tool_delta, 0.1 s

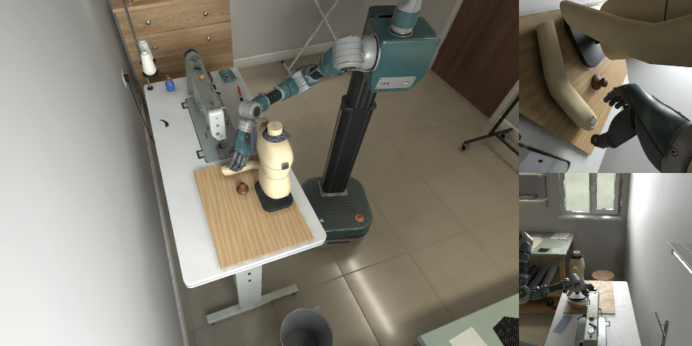R -101 1013 886, -59 80 -9, 33 14 -93, 72, tips 15 4 124, 21 90 126, 4 90 125, -13 91 122, -28 92 108. Base. Camera 1102, 1 78 63, 100 -1 0

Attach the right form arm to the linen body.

R502499509500500500501t500500500i500501500m500500500r500500500l500500500 B500500500
